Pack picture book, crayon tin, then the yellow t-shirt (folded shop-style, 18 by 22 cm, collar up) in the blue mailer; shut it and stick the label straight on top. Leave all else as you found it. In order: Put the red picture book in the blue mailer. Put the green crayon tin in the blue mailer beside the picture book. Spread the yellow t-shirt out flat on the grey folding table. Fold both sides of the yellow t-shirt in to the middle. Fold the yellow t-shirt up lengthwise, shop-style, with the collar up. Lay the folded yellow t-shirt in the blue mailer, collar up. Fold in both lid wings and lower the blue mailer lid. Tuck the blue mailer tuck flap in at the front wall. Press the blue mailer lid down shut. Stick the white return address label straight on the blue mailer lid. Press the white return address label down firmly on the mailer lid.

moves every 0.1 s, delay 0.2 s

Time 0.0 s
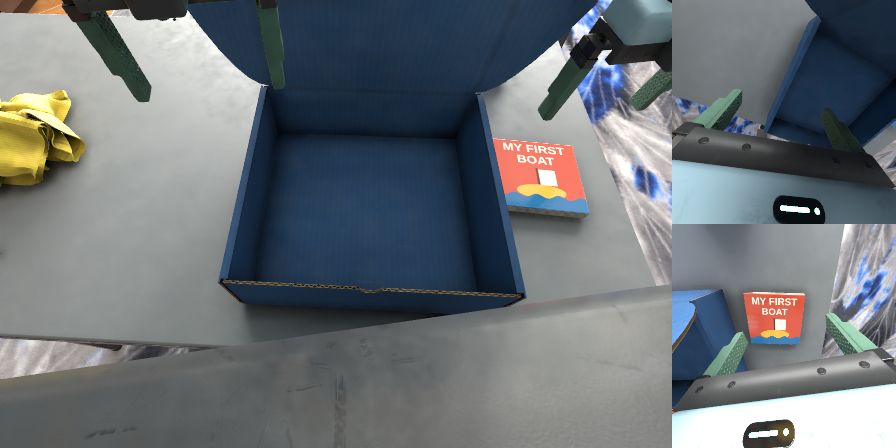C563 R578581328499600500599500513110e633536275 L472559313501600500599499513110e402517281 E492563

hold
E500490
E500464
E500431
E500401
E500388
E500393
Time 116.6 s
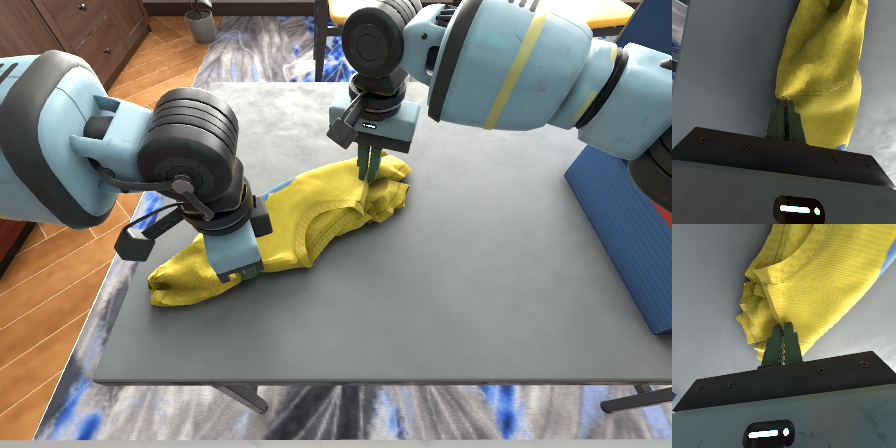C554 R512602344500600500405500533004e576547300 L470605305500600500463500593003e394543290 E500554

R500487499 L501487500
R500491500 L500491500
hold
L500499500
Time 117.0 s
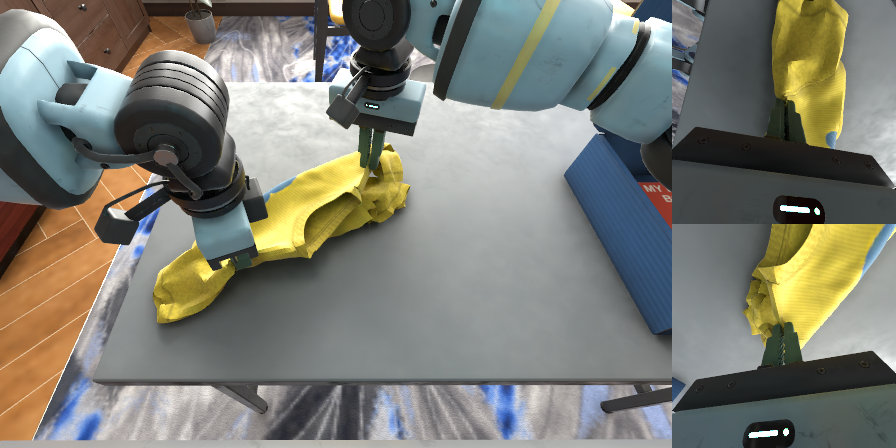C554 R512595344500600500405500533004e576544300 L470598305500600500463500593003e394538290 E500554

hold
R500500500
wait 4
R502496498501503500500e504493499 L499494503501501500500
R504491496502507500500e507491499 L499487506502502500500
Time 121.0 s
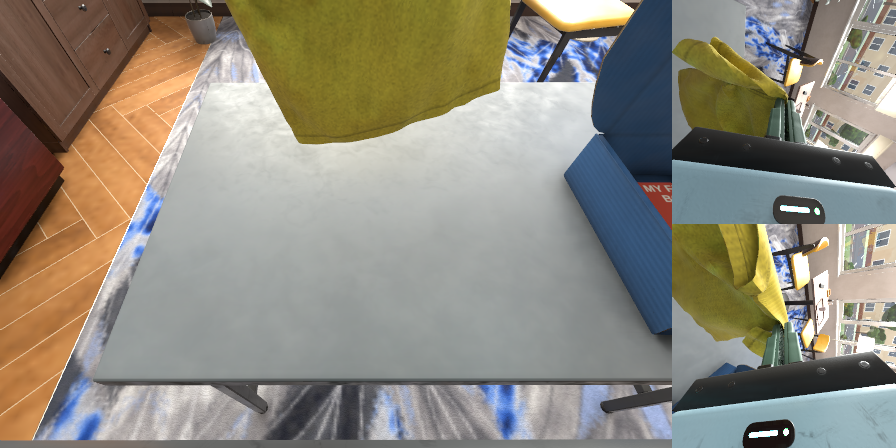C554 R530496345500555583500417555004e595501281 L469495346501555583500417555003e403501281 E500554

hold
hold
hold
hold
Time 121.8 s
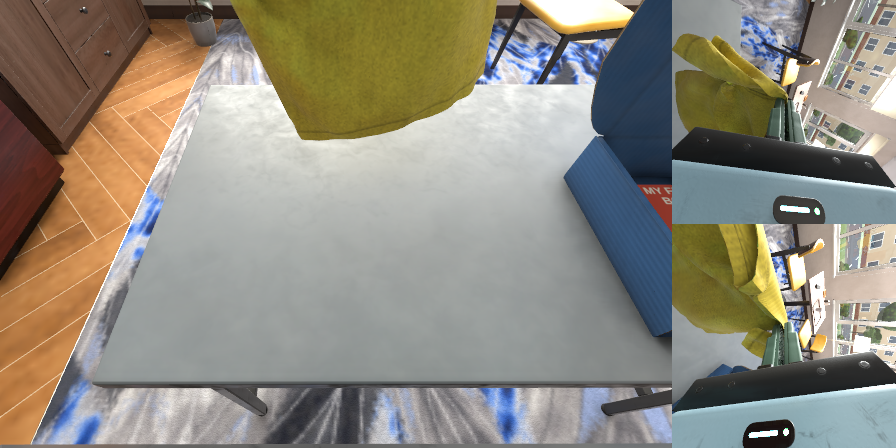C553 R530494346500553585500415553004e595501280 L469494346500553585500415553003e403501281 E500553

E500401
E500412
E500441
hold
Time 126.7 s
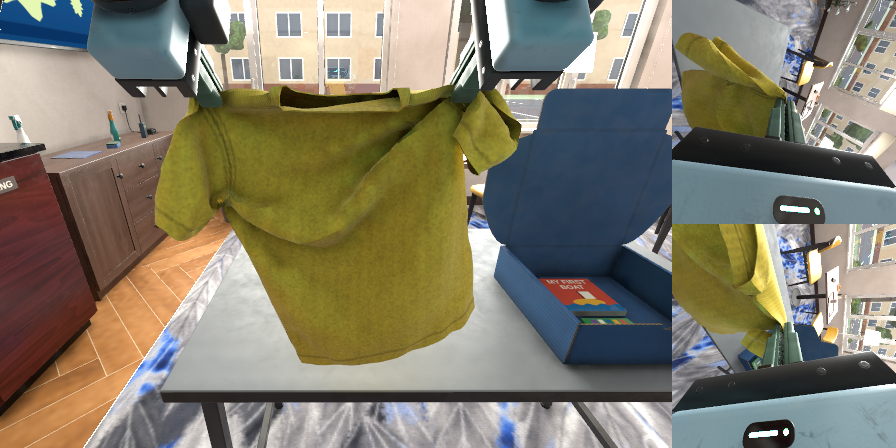C524 R530510342500560580500420560004e596512279 L470510343500560580500420560003e403512280 E500524

R500544494486500499500e503513506 L500543493486500500500
R501543495486500500500e503516507 L500543493486500500500
R501543495485500500500e502516507 L500544494485500500500
R500543495485500500500 L500544495485500500500
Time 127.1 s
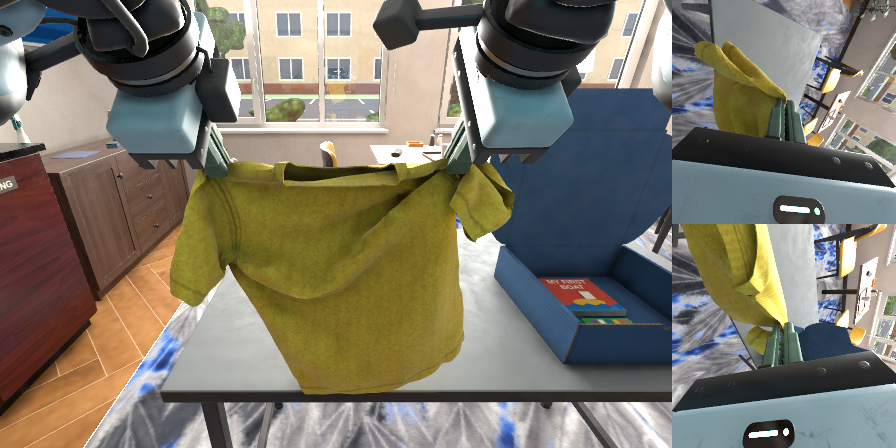C524 R530528339500574567500433574004e597518282 L470528340501574567500433574003e402519283 E500524

R500543496486500500500 L500543496486500500500
R500543498487500500500 L500542497487500501500
R501543498488500500500 L500543498487500500500
R500543498488500500500 L500544499488500500500
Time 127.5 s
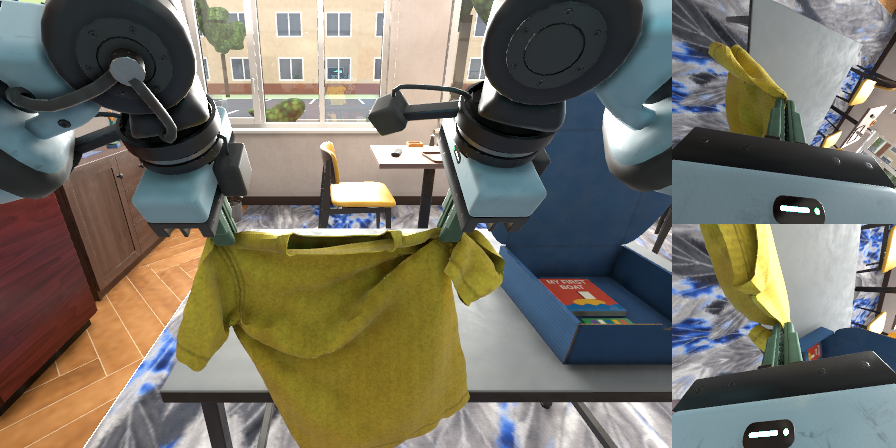C524 R531547337500587549500451587004e598526285 L470547338501587549500451587003e401527286 E500524

R500544499487500500500e498517506 L499544499488500500500
R500543500487500500500 L499543499488500500500
R500541500488500500500 L499542499488500500500e503516505
R500541500488500499500 L500541499488500500500
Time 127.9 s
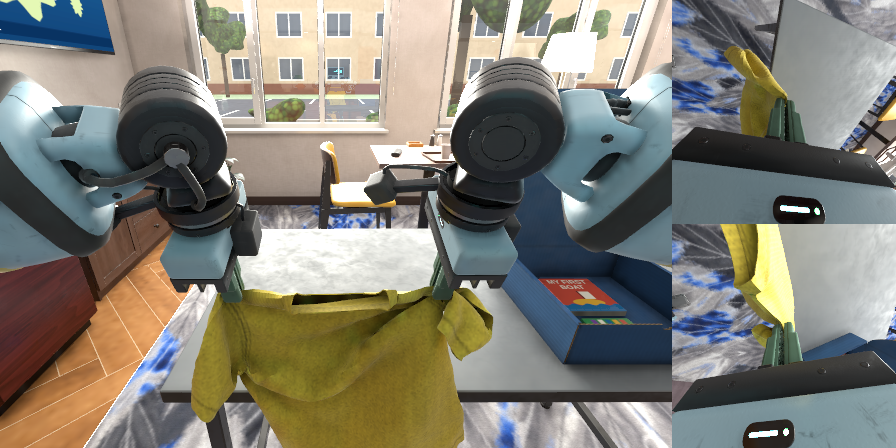C524 R531564337500594534500466594004e598535288 L470563337500594534501466594003e401536289 E500524

R500539501488500499500 L500539501488500500500
R500537503489500500500 L500538502489500500500
R500535509492500500500 L500535508491500500500
R500532515494500500500 L500532515494500500500
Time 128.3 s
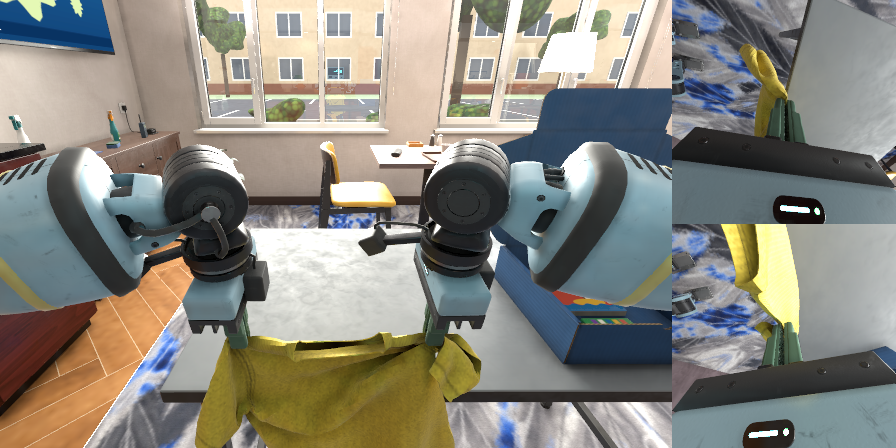C524 R531584337500599514500486599004e596544291 L470584337500599514501486599003e403544292 E500524

R500528520495500500500 L500528521495500500500
R500523522496500500500 L499524522496500501500
R500517519497500500500 L500517518498500501500
R500511513e490502503 L500511513499500500500
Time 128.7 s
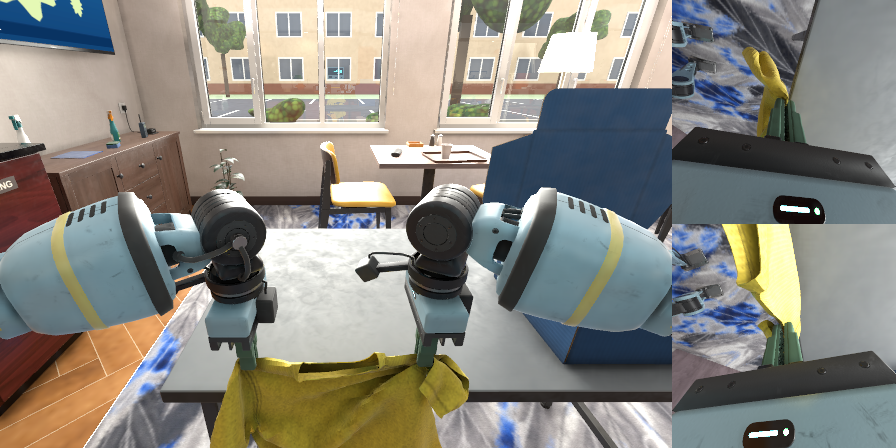C524 R531598343500600503500497600004e591551294 L470598343500600503501497600003e408551294 E500524

R500505507 L500505507
L500502502
hold
hold
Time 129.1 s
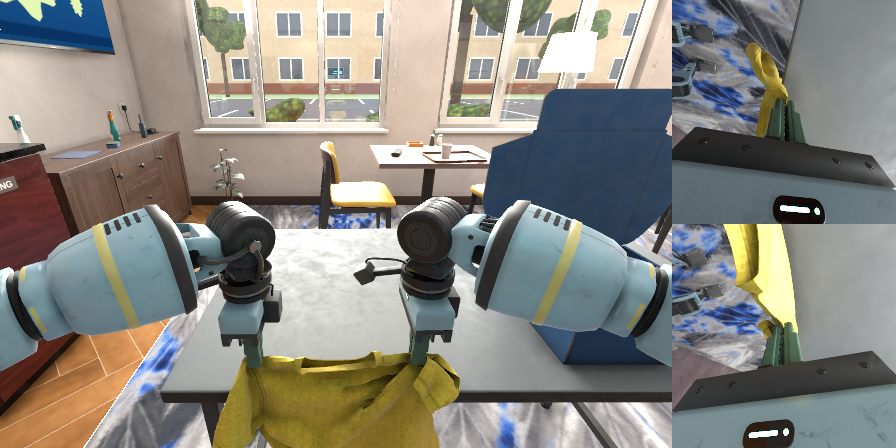C524 R531604349500600500500500600004e586553295 L470604349500600500501500600003e413554296 E500524

hold
hold
E500505
E500526
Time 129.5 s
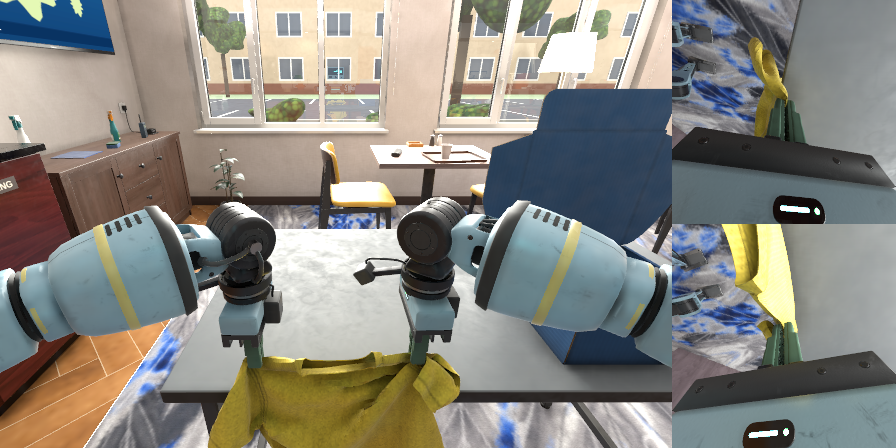C524 R531604349500600501500499600004e586553295 L470604349500600500501500600003e413554296 E500524

E500554
E500576
E500578
E500557
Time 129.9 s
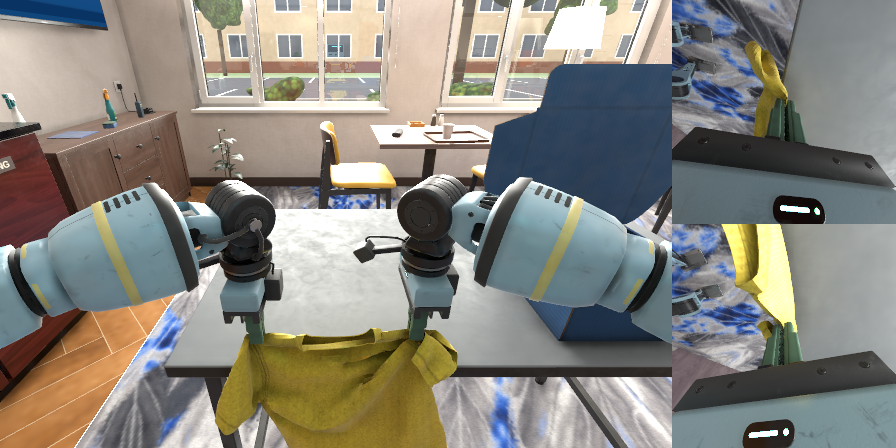C529 R531602349500600501500499600004e586552295 L470602349500600500501500600003e413552296 E500529

hold
hold
hold
hold
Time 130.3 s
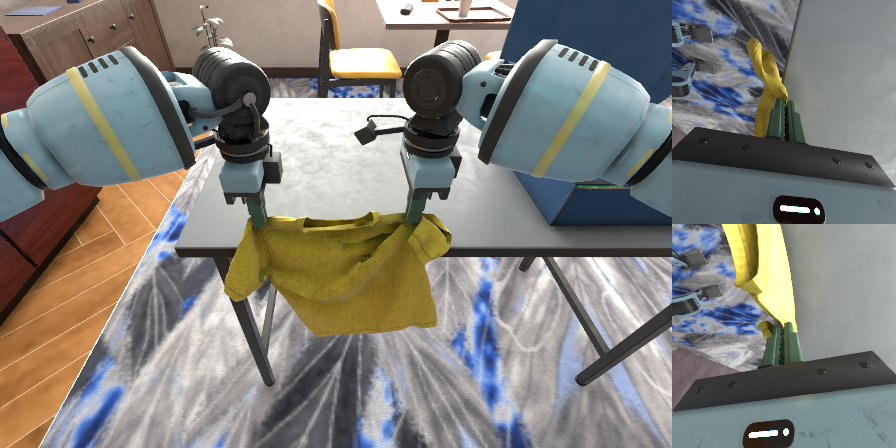C545 R531597350500600501500499600004e586547296 L470597350500600500500500600003e413547297 E500545

hold
hold
hold
hold
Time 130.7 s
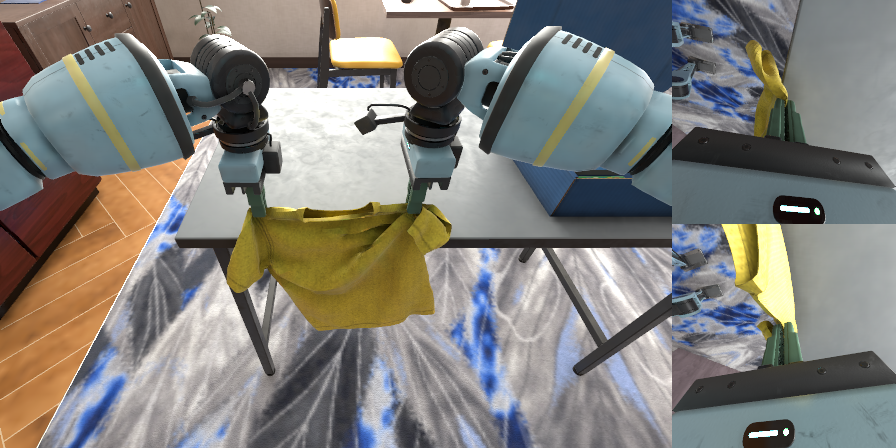C546 R531597350500600501500499600004e586546296 L470597350500600500500500600003e413547297 E500546

hold
hold
hold
hold
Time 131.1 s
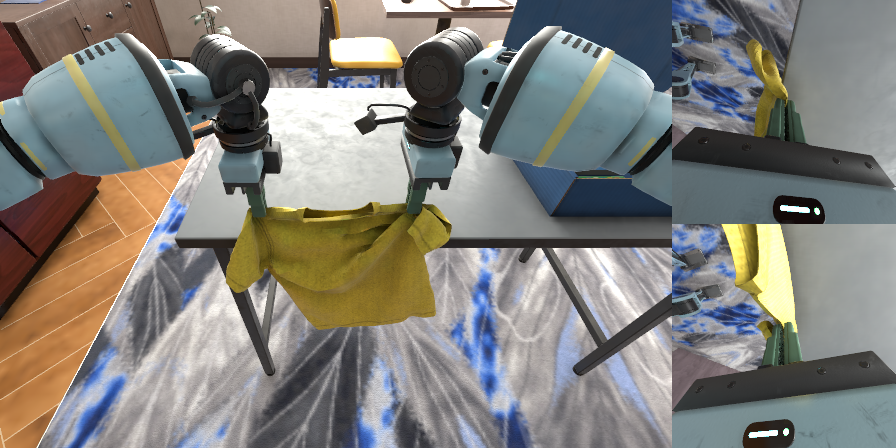C546 R531597350500600501500499600004e586546296 L470597350500600500500500600003e413547297 E500546

hold
hold
hold
hold
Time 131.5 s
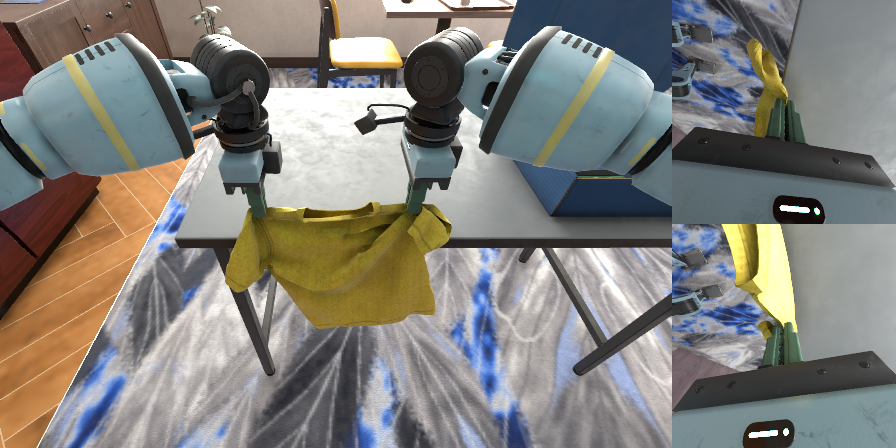C546 R531597350500600501500499600004e586546296 L470597350500600500500500600003e413547297 E500546

hold
hold
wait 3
B504500500
B513500500
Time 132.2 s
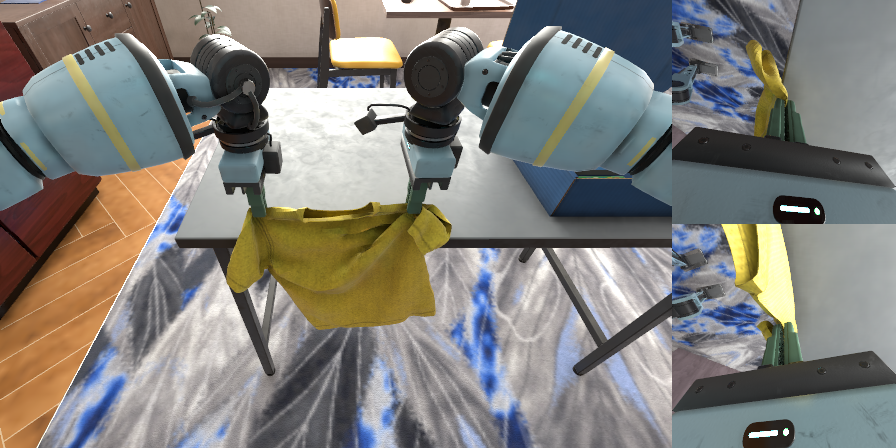C546 R531597350500600501500499600004e586546296 L470597350500600500500500600003e413547297 E500546

R500501501499501500500 L500501501499500500500 B527500500
B541500500
R500503503499500500500 B551499500
B557499500
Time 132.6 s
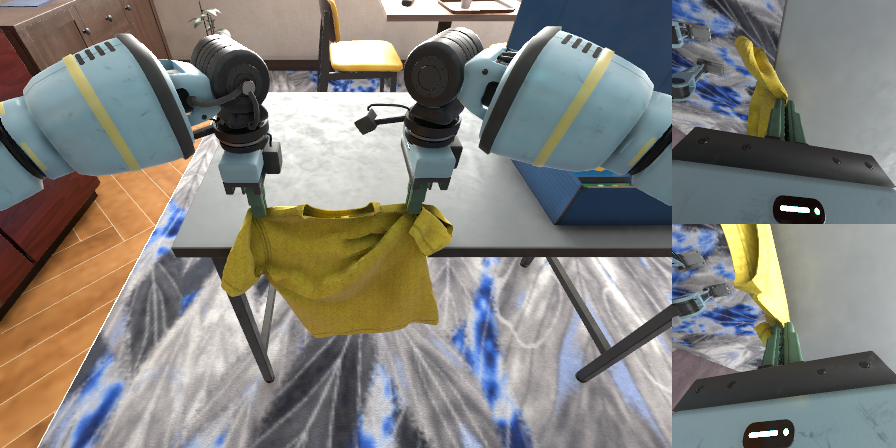C545 R530597350500600500501500600004e586547295 L470597350500600500501500600003e413547296 E500546

B560499500
L499499500 B561500500
B556500501
B548500501
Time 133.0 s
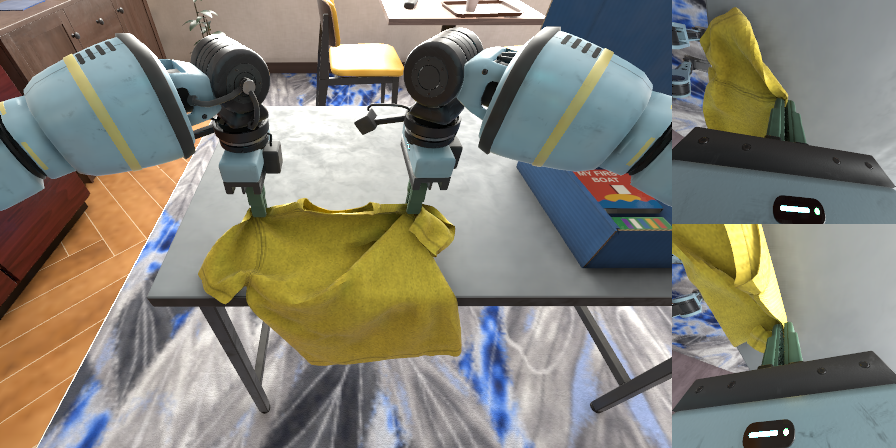C546 R530597350500600500500500600004e586547293 L470597350500600500501500600003e413547294 E500546

B537499500
R501498498 B524499500
B510500500
hold
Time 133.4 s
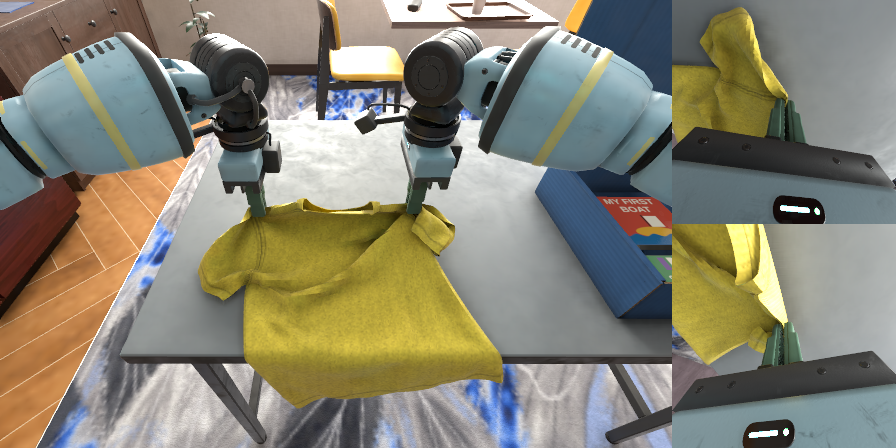C546 R531597350500600500501500600004e586546296 L470597350500600499500501600003e413547296 E500546

hold
hold
hold
L500501501
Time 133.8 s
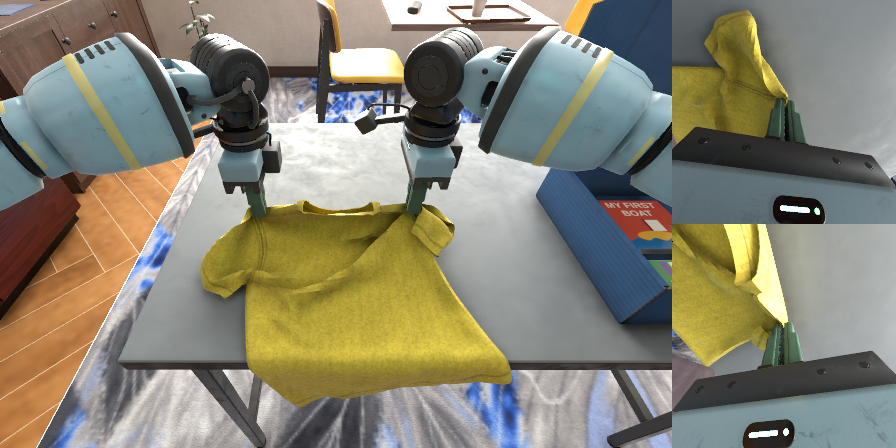C546 R531597350500600500500500600004e586547297 L470597350500600500501500600003e413547298 E500546

hold
hold
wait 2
R500501500
R500504501 L500504501
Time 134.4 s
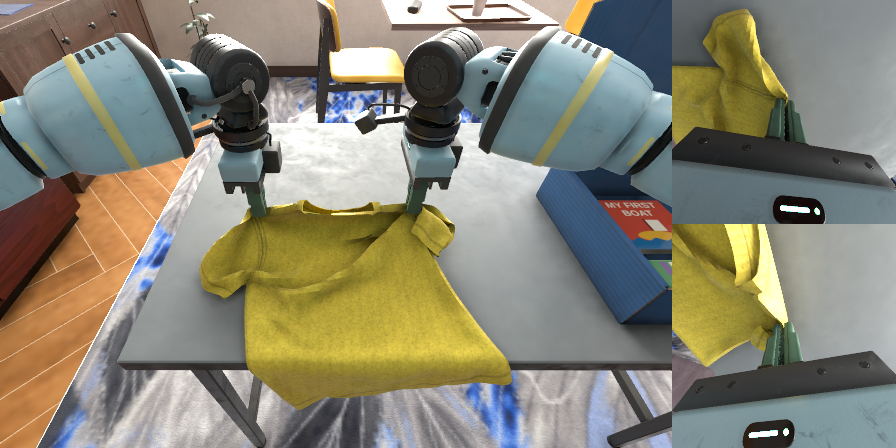C546 R531597350500600500501500600004e586547296 L470597350500600500500500600003e413547297 E500546

R500509503 L500509503
R500514505 L499515505
R500518506 L499518506
R500518506 L500518506
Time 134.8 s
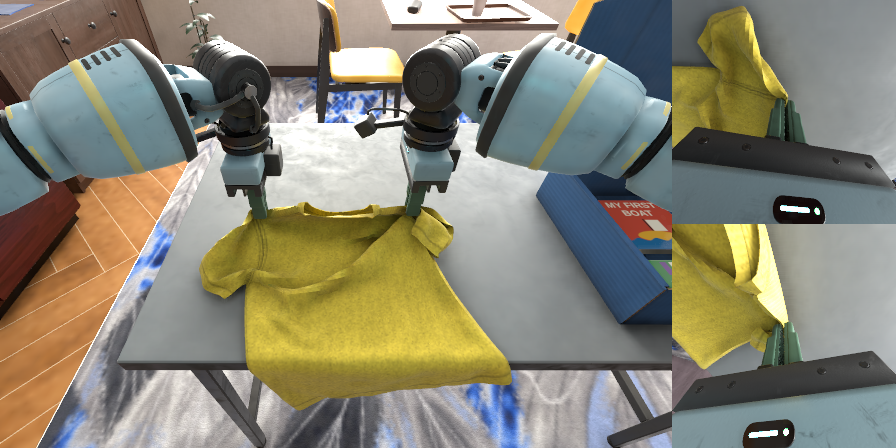C546 R531600351500600500501500600004e585548297 L470600351500600500500500600003e414548297 E500546

R500517505 L500516506
R500513504 L500513504
R500509503 L500509503
R500504501
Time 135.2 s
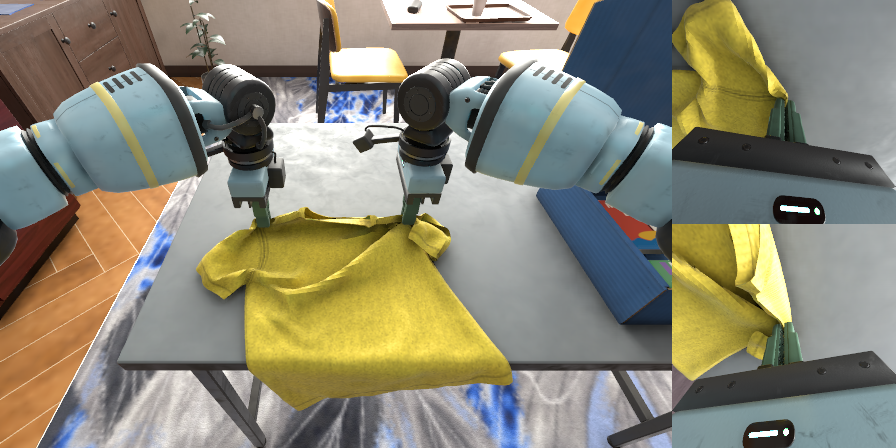C546 R530607353500600500501500600004e583551297 L470607353500600500500500600003e416552298 E500546

R500502500
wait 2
L499501500
E500501
E500512
L500500500 E500528
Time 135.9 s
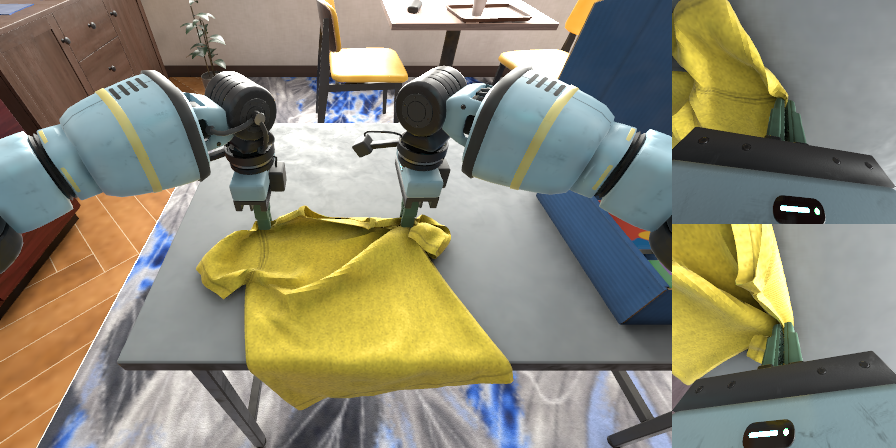C546 R530609354500600500500500600004e583553297 L469609354500600500500500600003e416553298 E500546

E500538
E500531
hold
hold
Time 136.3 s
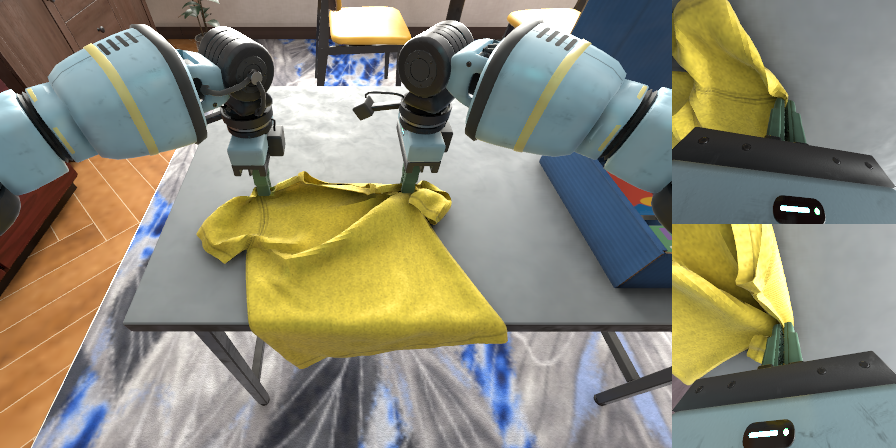C552 R530607354500600500500500600004e583551298 L469607355500600500500500600003e416551299 E500552

hold
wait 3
R500500500500500500536
hold
hold
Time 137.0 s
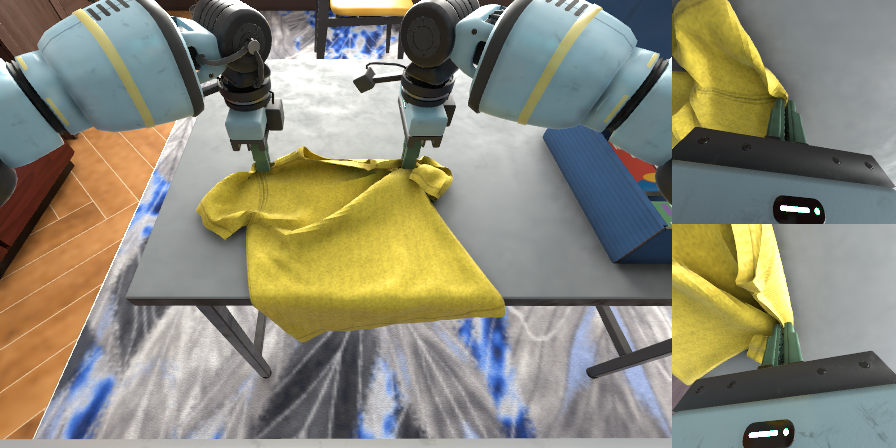C554 R530606355500600500500500600004e583550298 L469606355500600500500500600003e416550299 E500554

hold
hold
hold
hold
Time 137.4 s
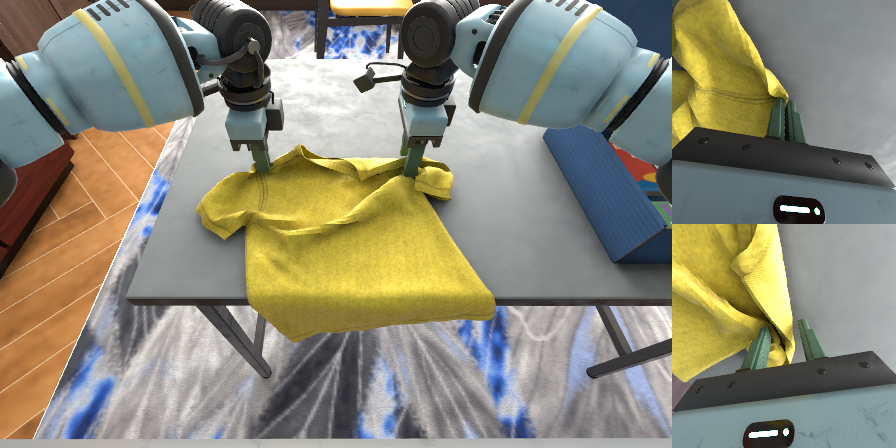C554 R530606355500600500500500600040e583550298 L469606355500600500500500600003e416550299 E500554

R500495501
R500490501
R500483501500500500503
R500479501500500500504
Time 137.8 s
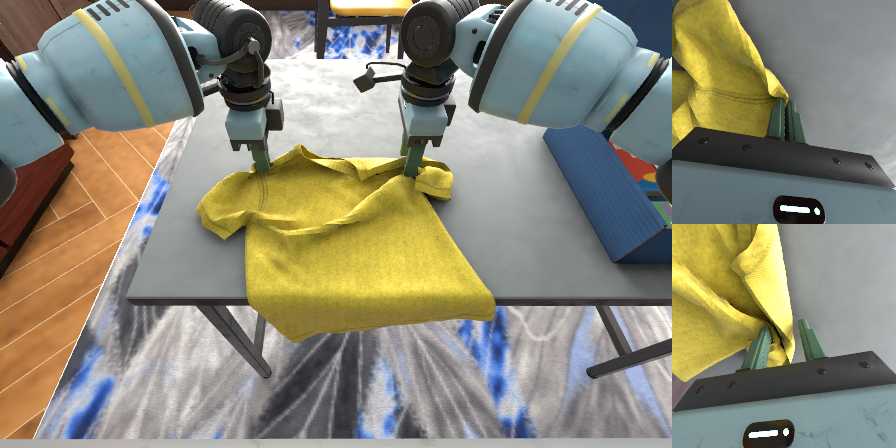C554 R530606355500600500500500600040e583550298 L469606355500600500500500600003e416550299 E500554

R500478501
R500479501e499486500
R500483502
R500488501
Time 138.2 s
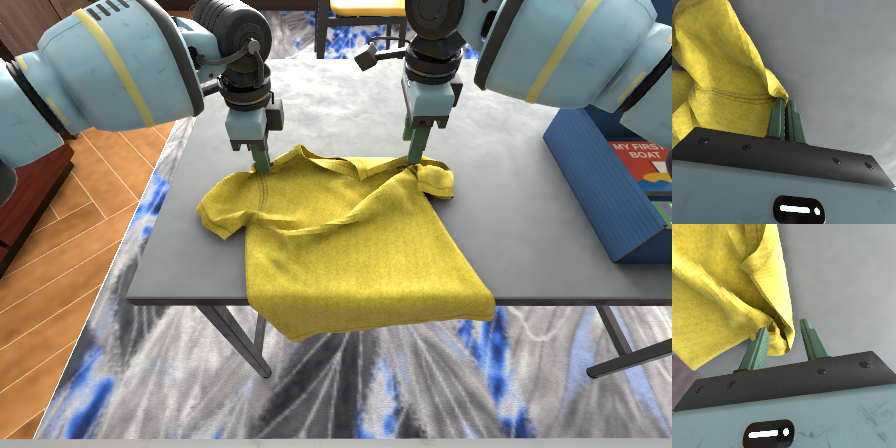C554 R530597355500600500500500600044e582546299 L469606355500600500500500600003e416550299 E500554

R500494500
hold
hold
hold
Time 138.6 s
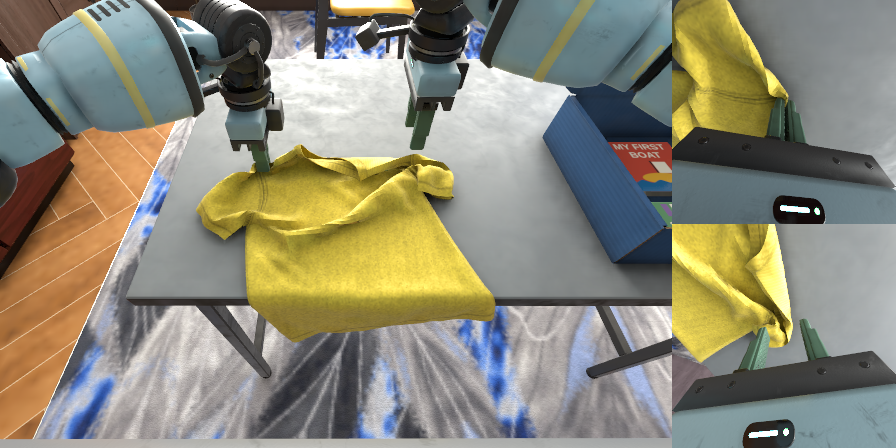C554 R530592356500600500500500600044e582543299 L469606355500600500500500600003e416550299 E500554

R500501499 L500500499
R500501497 L500500497 B502500500
R500500495 L499500495 B505500500
R500500494 L499501493 B507500500
R500501492 L500501492 B509500500
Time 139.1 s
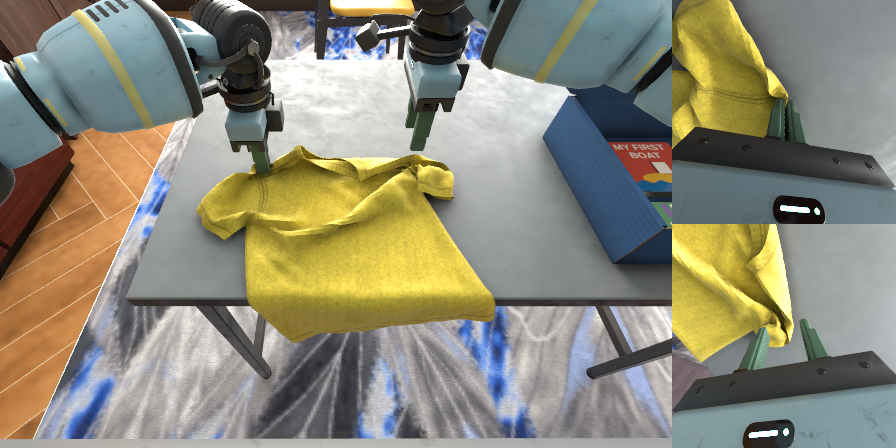C554 R530592355500600500500500600044e582543299 L469606354500600500500500600003e416550299 E500554

R500500489 L500500489 B511500500
R500500488 L500500488 B512500499
R500501488 L500501487 B513500499
R500501486 L500500486 B514500500
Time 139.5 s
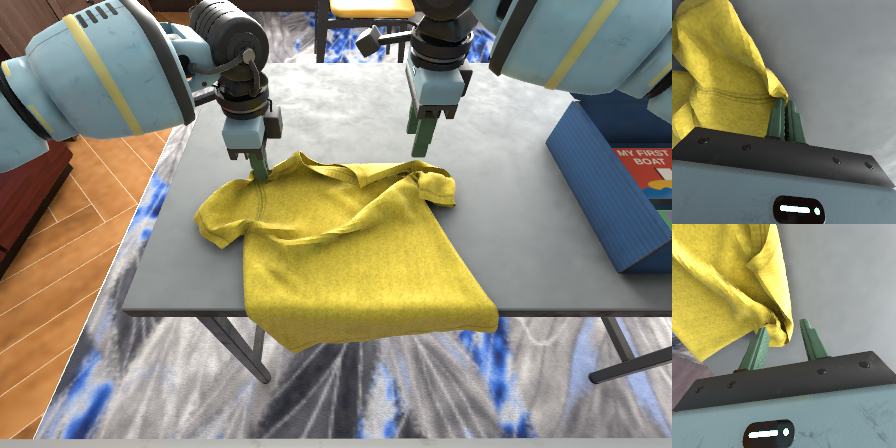C554 R530592351500600500500500600044e585543297 L469606350500600500500500600003e412551297 E500554

R500500485 L499500485 B515500500
R499500485 L500501484 B516500500
R500500484 L500500484 B516500499
R500500485 L500500485500500500500 B516500499
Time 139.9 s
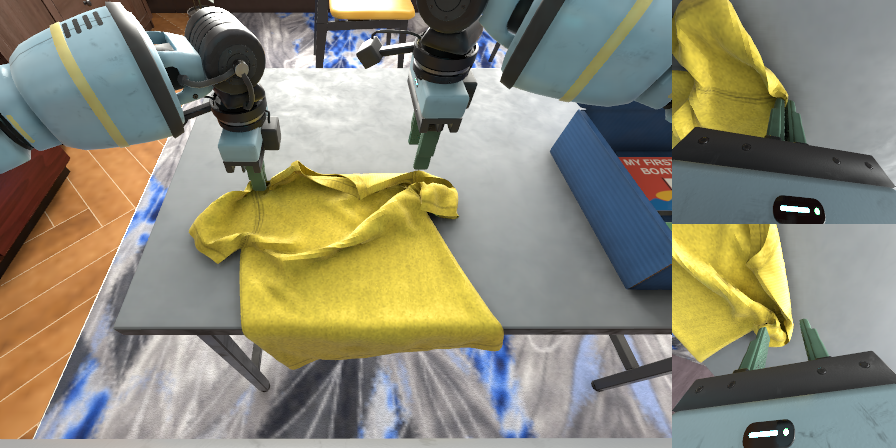C554 R530592345500600500500500600044e589544296 L469606344500600500500500600003e408551296 E500554

R500499485 L499500485 B516500500
R500500486e509497496 L499500485 B515500500
R500501487 L500500486 B513500500
R500500487 L500500487 B512500499
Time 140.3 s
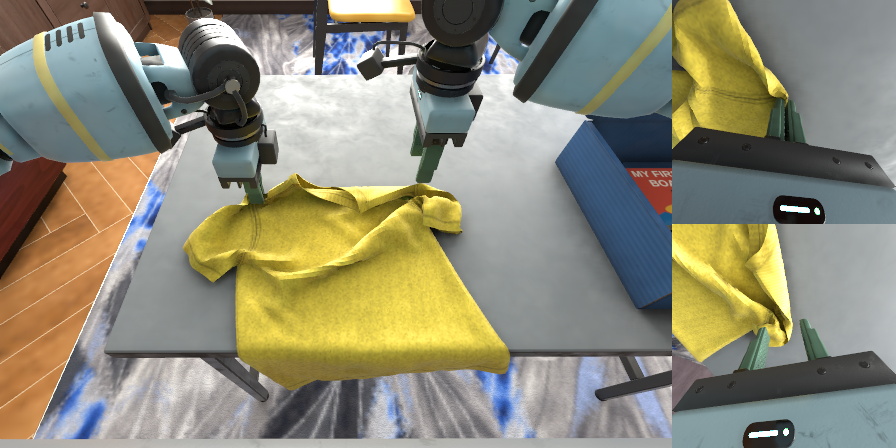C554 R530592338500600500500500600044e593544294 L469606337500600500500500600003e404551294 E500554

R500500488 L500500489 B511500500
R499500491 L500500491 B510500500
R499500493 L500500493 B508500500
R500499494 L500500494 B506500499
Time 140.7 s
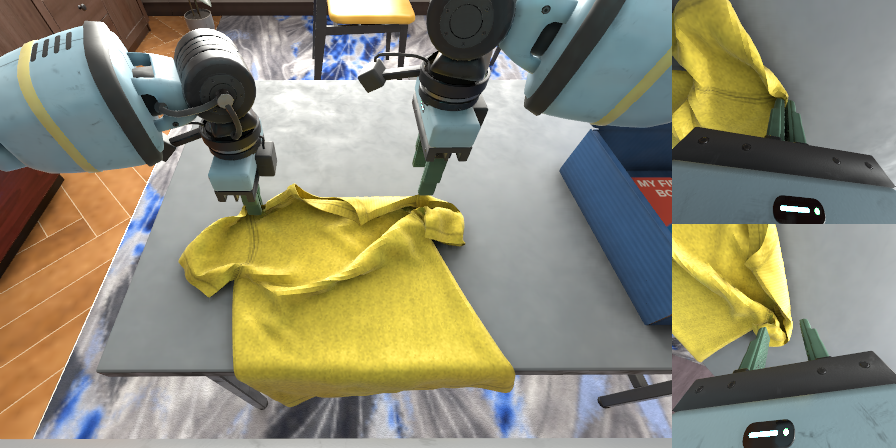C554 R530592333500600500501500600044e596544294 L469607332500600500500500600003e401552294 E500554

R500499496 L500500496 B504500500
R500500498 L500500498
hold
hold
